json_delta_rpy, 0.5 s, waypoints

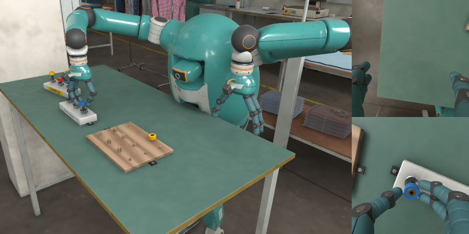R 504 -205 79, 0 0 -100, 31 -95 0, 26, tips 0 -22 145, 12 22 147, -12 21 147. L 352 361 140, 0 0 -100, 0 -100 0, 126, tips 0 75 145, 12 -74 147, -12 -74 147. Camera 1068 763 531, -67 -60 -43, -67 74 2

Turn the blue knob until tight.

{"right": {"position": {"x": -0.6, "y": -1.7, "z": -0.3}, "rotation": {"roll": 0.1, "pitch": -0.1, "yaw": 63.6}, "thumb": {"thumb_x": 0.0, "thumb_y": -0.7, "thumb_z": 0.0}, "index": {"index_x": 0.0, "index_y": -0.2, "index_z": 0.0}, "middle": {"middle_x": 0.0, "middle_y": -0.7, "middle_z": -0.1}}, "left": {"position": {"x": -0.1, "y": 0.1, "z": -0.7}, "rotation": {"roll": 0.0, "pitch": 0.1, "yaw": 0.0}}}
